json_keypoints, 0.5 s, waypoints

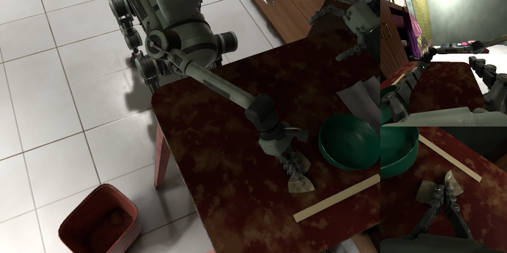R 869 37 622, 62 33 -71, 47 -88 0, 2. L 614 205 841, 13 -99 -7, -98 -14 16, 116. Camera 1017 -394 1489, -41 21 -89, 40 92 4
{"right": {"points": [794.7, -2.3, 707.2, 863.8, 47.3, 621.7, 874.2, 27.5, 621.7]}, "left": {"points": [598.8, 323.6, 849.0, 547.4, 195.6, 851.7, 680.4, 214.0, 829.6]}}

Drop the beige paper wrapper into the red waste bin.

{"right": {"points": [785.7, -36.4, 788.9, 854.2, 13.6, 703.2, 865.2, -7.3, 703.0]}, "left": {"points": [599.1, 323.6, 848.7, 547.7, 195.6, 851.5, 680.6, 214.1, 829.2]}}
